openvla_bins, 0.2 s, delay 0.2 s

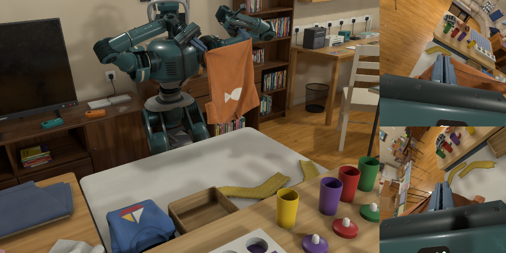R 55 -313 1277, 66 64 -39, -73 67 -12, 3. L 259 -392 1408, 48 71 -51, -78 7 -62, 3. Base. Camera 1496, -6 -90 -42

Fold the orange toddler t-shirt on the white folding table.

128 128 128 128 128 128 11 128 128 128 128 128 128 12 128 129 128
